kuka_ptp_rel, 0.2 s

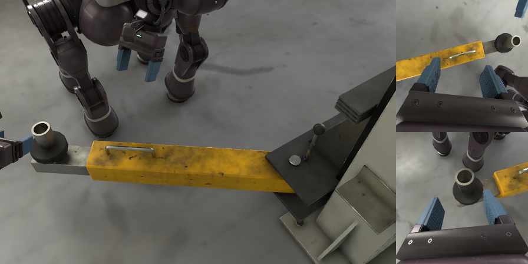R joints 79 65 -125 68 -7 50 -4, 328 -429 338, -58 57 -58, 70 71 0, 72. L joints 60 28 -71 116 -1 -66 31, 418 -97 491, 28 -50 -82, -87 -50 1, 72. Torso joints 8. Camera 1057 -326 1109, -51 33 -79, 54 84 0

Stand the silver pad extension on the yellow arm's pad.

R: PTP_REL {A1 0.54, A2 0.79, A3 -0.17, A4 0.68, A5 -0.36, A6 0.19, A7 0.19}
